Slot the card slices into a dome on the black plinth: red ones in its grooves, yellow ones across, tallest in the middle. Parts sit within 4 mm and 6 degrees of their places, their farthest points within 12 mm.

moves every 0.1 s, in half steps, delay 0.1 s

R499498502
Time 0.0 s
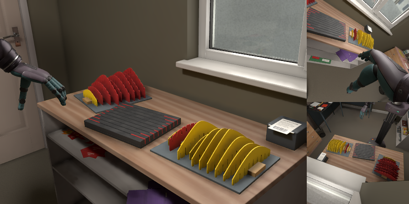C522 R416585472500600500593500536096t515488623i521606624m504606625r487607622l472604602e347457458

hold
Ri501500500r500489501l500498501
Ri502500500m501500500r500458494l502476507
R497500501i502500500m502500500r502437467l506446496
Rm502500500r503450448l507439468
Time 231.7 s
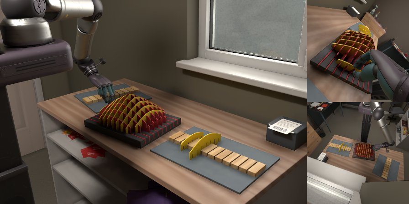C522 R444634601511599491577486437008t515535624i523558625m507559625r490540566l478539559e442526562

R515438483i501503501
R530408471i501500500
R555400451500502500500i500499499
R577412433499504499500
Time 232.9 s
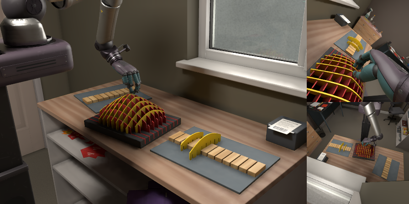C522 R479613571513599489574483435009t515535625i524559626m507559625r490540566l478539559e471497543

R610504404497504497500e554488435
R609504403497504497500
R610506404497504497500
R609506403497504497500
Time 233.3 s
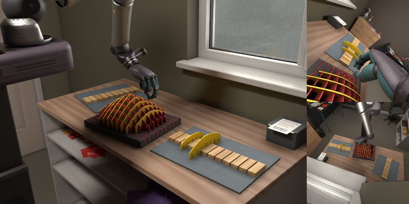C522 R498614555514598487572481434009t515535625i524559626m507559625r490540566l478539559e480494532

R610506404497502497500
R609506405497502497500
R609510405497502497500
R609514405497504497500
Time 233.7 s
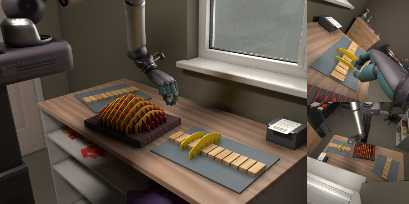C522 R516615539515598485571479433009t515535625i524559626m507559625r490540566l478539559e486493522

R607526407497504497500
R603538411499504496500
R590558420499502496500
R574572433499502496500
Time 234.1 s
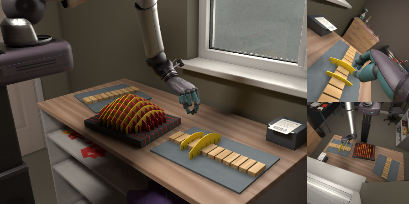C522 R535619524516597483569477432009t515535625i524559626m507559625r490540566l478539559e491496513

R546572456
R523560478
R507536493
R500516497
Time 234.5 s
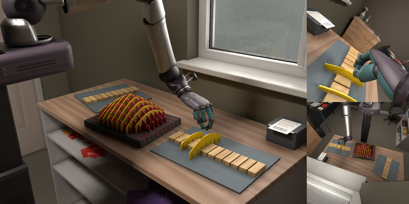C522 R545631515517597483568476431009t515535625i524559626m507559625r490540566l478539559e494508510

hold
R497498500500500500500
hold
hold
R497510500
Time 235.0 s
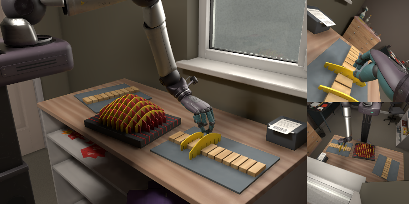C522 R545633515517597482568475431009t515535625i524559626m507559625r490540566l478539559e494510510

R497524500501500501500
R497534497
R497536497t500505500i500494500m500495500
R499524499
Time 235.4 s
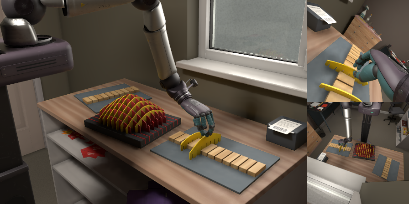C522 R545637515517597483569476431008t515535625i524559626m507559625r490540566l478539559e495513511

R497514500t500505500i500493500m500495500
hold
R499502499t501506498i499496498m499498499
Rt502511495i498494496m499496497r500500497l501501498
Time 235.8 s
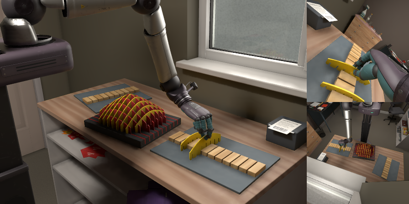C522 R545639515517597483569476431000t515539625i525554627m507554626r490540566l478539559e494515511

Rt502515494i497493496m499494496
Rt502514495r500500497l501501497
Ri498492497r500500497
R499490499l500500498
R499478499r500500497l500500498
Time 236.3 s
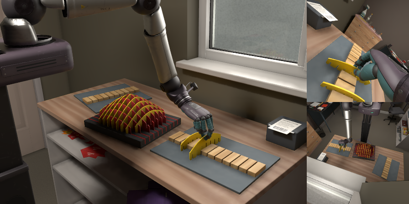C522 R545640515517597483569476431000t515541624i523554625m506554625r490540562l479540556e494516511

R494450503
R488420508r500501497l500501498
R470402523
R447400542501498501500t502513495r500501497l500501498
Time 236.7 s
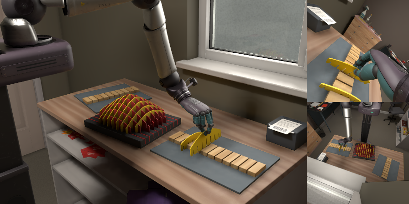C522 R544633516517597483569476431000t515541624i524553625m506554625r490540559l479540554e494509510

R425412560e478420518
R410428574501498501500
R403442581501498501500r500501499l500501499
R399454585503496503500
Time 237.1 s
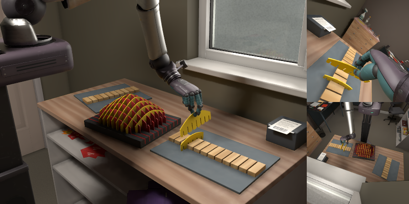C522 R534618524516597484569477432000t515541624i524553625m506554625r490541557l478541552e491495513

R396462585
R394470586501496504500
R394472586
R394474586501496504500
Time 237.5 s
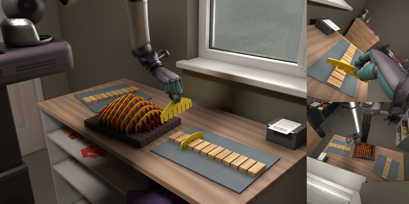C522 R517611539516598486571479433000t515541624i524553625m506554625r490542556l478542551e486489521

R394474586503498503500
R396474588503498503500
R394474586503498503500
R396474588503496503500
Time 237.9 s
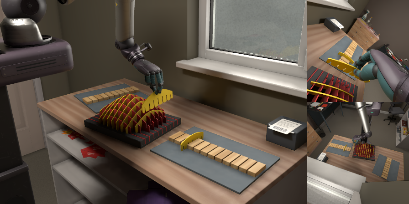C522 R499607554514598487572481434000t515541624i524553625m506554625r490542556l478542551e479488530

R394474586503496503500
R394476586503496503500e455510551
R394478586503498503500e453518552
R394484586503498503500
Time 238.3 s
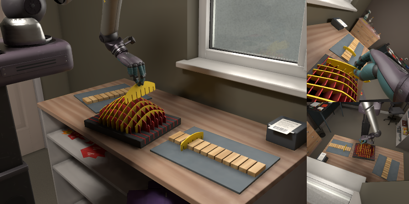C522 R481602570513598488574483435000t515541624i524553625m506554625r490542556l478542551e471488539

R394492586503496503500
R394504586503496503500
R403522578503496503500
R419548566503498503500
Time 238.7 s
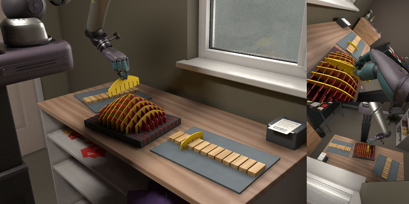C522 R463601585512599490575484436000t515541624i524553625m506554625r490542556l478542551e462493549

R444560545
R468558525
R487542507
hold
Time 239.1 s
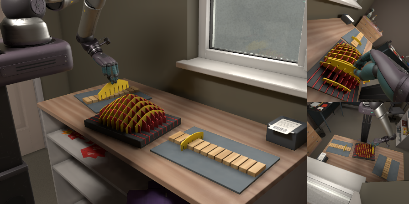C522 R452609594511599490576486437000t515541624i524553625m506554625r490542556l478542551e453503557

R500508497
hold
hold
hold
